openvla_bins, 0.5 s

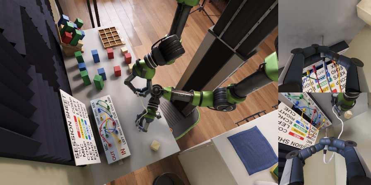R -12 5 689, -27 81 51, 96 28 7, 0, tips 0 -8 128, 12 -3 127, -12 12 132. L -3 205 933, -51 75 42, 22 59 -78, 0, tips 0 7 127, 12 1 126, -12 -13 132. Base. Camera 1747, 7 -44 -89

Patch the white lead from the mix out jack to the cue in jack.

102 128 144 125 126 132 0 128 128 128 128 128 128 128 128 128 129 123 118 128 128 128 0 128 128 128 128 127 129 128 128 128 128 128 128
